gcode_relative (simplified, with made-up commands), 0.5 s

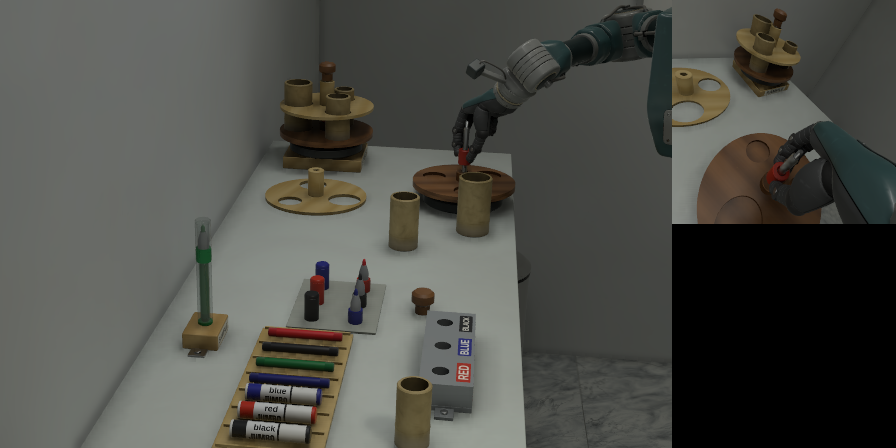R 490 -119 97, 15 17 -97, 79 -61 2, 16, tips 15 31 124, 24 63 125, 6 61 125, -10 43 56, -22 42 51. Base. Camera -294 1729 723, 46 -81 -36, -86 -50 2

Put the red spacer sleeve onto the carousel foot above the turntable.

G91 G1 X0.6 Y0.2 Z-12.1 A0.0 B0.0 C0.0 S0.7
M100 (thumb) -0.1 2.4 -1.0
M100 (middle) -0.9 -0.4 -0.1
